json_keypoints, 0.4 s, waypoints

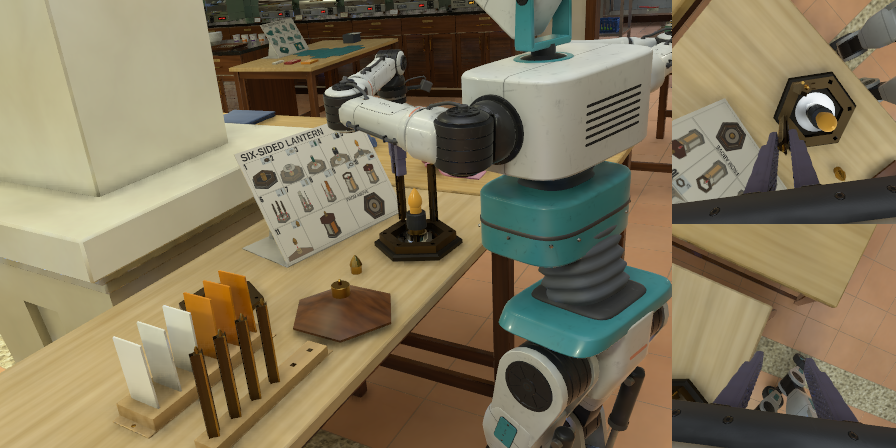R 330 -360 973, 0 0 -100, -85 -53 0, 62. L 508 -43 998, 0 -1 -100, -95 33 0, 16. Base. Camera -614 1001 1502, 74 -55 -38, -63 -77 -11
{"right": {"points": [330.6, -359.4, 1092.6, 364.9, -338.0, 972.5, 295.7, -381.3, 972.8]}, "left": {"points": [507.8, -42.4, 1117.9, 490.4, -37.4, 997.9, 524.8, -49.2, 997.9]}, "base": [0.0, 0.0, 0.000]}

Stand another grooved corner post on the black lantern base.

{"left": {"points": [508.2, -42.1, 1109.3, 498.2, -39.9, 989.3, 517.5, -46.5, 989.3]}, "base": [0.2, 0.0, 0.000]}
